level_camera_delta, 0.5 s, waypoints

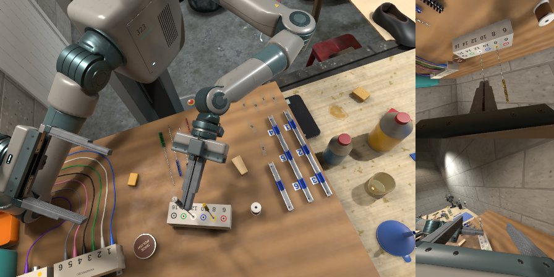R -298 472 159, 91 29 -30, -39 32 -86, 128. L -147 641 156, -30 38 -87, 94 -1 -33, 2. Camera 800, -13 88 45, 99 15 0

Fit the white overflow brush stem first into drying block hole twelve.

R500500500500500500500 L499509502500500500498
